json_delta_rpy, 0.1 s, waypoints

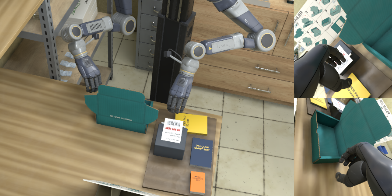R 458 -132 972, 10 3 -99, 35 93 7, 25, tips 15 27 124, 21 67 125, 4 67 125, -12 67 121, -28 69 109. L 393 218 985, 7 3 -100, -100 -2 -7, 45, tips 15 -17 124, 21 -77 126, 4 -77 125, -12 -78 122, -27 -79 109. Base. Camera 1413 524 2174, -62 -26 -74, -45 89 6

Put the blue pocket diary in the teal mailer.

{"right": {"position": {"x": -1.3, "y": -11.4, "z": 4.9}, "rotation": {"roll": 2.9, "pitch": 0.3, "yaw": -12.2}, "grip": 0.27, "thumb": {"thumb_x": 0.2, "thumb_y": 0.3, "thumb_z": -0.8}, "index": {"index_x": -0.2, "index_y": -0.1, "index_z": 0.4}, "middle": {"middle_x": 0.1, "middle_y": 0.4, "middle_z": 0.0}, "ring": {"ring_x": 0.0, "ring_y": -0.5, "ring_z": 0.0}, "little": {"little_x": 0.0, "little_y": -0.7, "little_z": 0.0}}, "left": {"position": {"x": 6.4, "y": 58.3, "z": 4.5}, "rotation": {"roll": -1.5, "pitch": 0.3, "yaw": 24.0}, "thumb": {"thumb_x": 0.1, "thumb_y": 0.2, "thumb_z": 0.0}, "index": {"index_x": 0.1, "index_y": 0.2, "index_z": 0.1}, "middle": {"middle_x": 0.0, "middle_y": 0.9, "middle_z": 0.2}, "ring": {"ring_x": 0.0, "ring_y": 0.4, "ring_z": 0.0}, "little": {"little_x": 0.0, "little_y": 0.4, "little_z": 0.0}}, "base": {"forward": -0.2, "left": -0.2, "turn_left": 0.0}}
